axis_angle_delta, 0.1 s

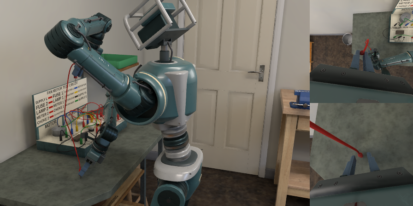R 356 94 39, 52 18 -83, 26 -97 -5, 34. L 331 138 474, 44 14 -89, -17 -96 -24, 11. Base. Camera -327 1208 701, 30 -92 -27, -95 -31 1

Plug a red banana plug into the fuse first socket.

right position: 0.1 0.1 0.0; rotation: 0.17 -0.79 0.58 0.1; gripper: 3.3
left position: 0.0 0.0 0.0; gripper: 0.0
